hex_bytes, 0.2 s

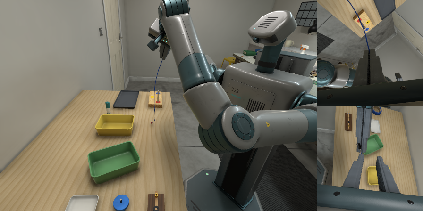R 28 92 773, -32 74 -59, -95 -26 18, 29. L 26 159 713, -6 62 78, -86 -42 27, 2. Camera 1403, 2 49 87, 100 -3 0

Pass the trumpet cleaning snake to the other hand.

83C7CF7D382F81A7DFC5976A8517A37FE7E26E5FF4
